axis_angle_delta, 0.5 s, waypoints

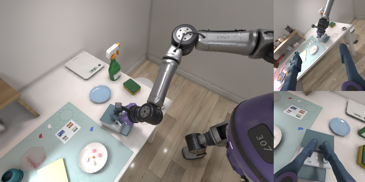R 657 -248 92, 65 -43 -62, -55 -83 0, 12. L 425 142 299, 45 -82 -36, -88 -33 -34, 100. Camera 616 71 695, -11 -58 -81, -99 15 2

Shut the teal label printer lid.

right position: -0.2 0.2 -1.2; rotation: 0.40 0.79 0.47 0.1
left position: 0.0 0.0 0.0
